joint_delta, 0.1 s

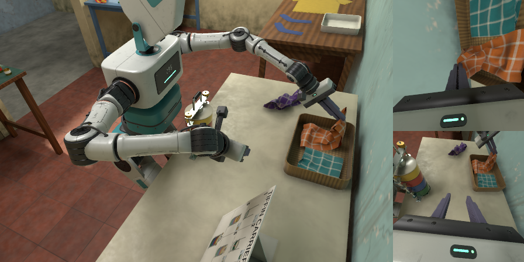R joints 124 63 -118 88 -36 70 -63, 507 -237 228, 14 69 -71, 98 -20 0, 49. L joints 99 12 -113 47 75 -40 -42, 815 141 142, 77 -3 -64, -64 3 -77, 3. Torso joints 286. Base. Camera 661 -837 855, -33 67 -66, 92 39 -6

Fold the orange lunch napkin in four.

L520509525502536467446497 B500500500
